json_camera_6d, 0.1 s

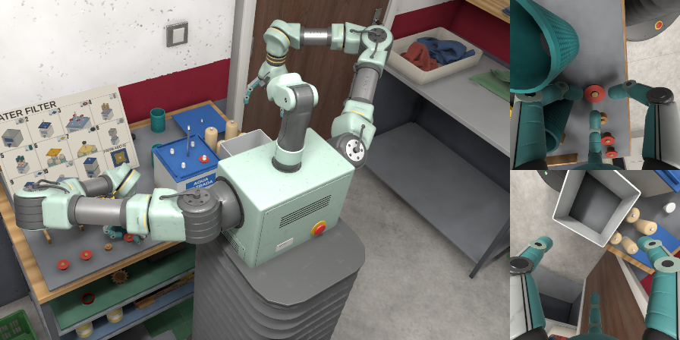R 46 -227 1640, -11 72 68, -57 -61 55, 134, tips 0 -75 146, 65 37 147, -65 37 147. L -385 198 1525, -11 72 68, 78 49 -39, 40, tips 0 29 133, 24 -13 132, -24 -14 132. Base. Camera 2065, 11 -72 -68
{"right": {"position": [0.046, -0.227, 1.640], "rotation": [-0.811, 0.332, -0.482, -0.574, -0.609, 0.547], "gripper": 0.134, "thumb": [0.000, -0.075, 0.146], "index": [0.065, 0.037, 0.147], "middle": [-0.065, 0.037, 0.147]}, "left": {"position": [-0.385, 0.198, 1.525], "rotation": [0.617, -0.488, 0.618, 0.780, 0.488, -0.393], "gripper": 0.040, "thumb": [0.000, 0.029, 0.133], "index": [0.024, -0.013, 0.132], "middle": [-0.024, -0.014, 0.132]}, "base": [0.000, 0.000, 0.000]}

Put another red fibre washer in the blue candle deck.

{"right": {"position": [0.046, -0.227, 1.640], "rotation": [-0.811, 0.331, -0.482, -0.574, -0.609, 0.547], "gripper": 0.134, "thumb": [0.000, -0.075, 0.147], "index": [0.065, 0.037, 0.147], "middle": [-0.065, 0.037, 0.147]}, "left": {"position": [-0.386, 0.207, 1.534], "rotation": [0.616, -0.488, 0.618, 0.780, 0.488, -0.392], "gripper": 0.036, "thumb": [0.000, 0.024, 0.133], "index": [0.022, -0.012, 0.133], "middle": [-0.022, -0.013, 0.133]}, "base": [0.000, 0.000, 0.000]}
